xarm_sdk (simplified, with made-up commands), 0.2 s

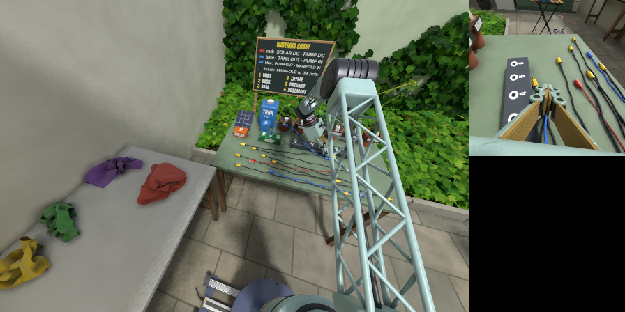R 929 -127 42, -22 -67 -71, -95 31 0, 0. Base. Camera 56 235 782, 65 22 -73, 31 -95 0
arm.set_servo_cartesian([928.5, -126.6, 41.9, 179.7, -44.8, -107.7])
arm.set_gripper_position(0)
base.move(0.0, 0.0, 0.0)

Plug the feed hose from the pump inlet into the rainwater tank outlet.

arm.set_servo_cartesian([928.0, -126.9, 39.9, 180.1, -44.8, -107.8])
base.move(0.1, -0.2, 0.0)
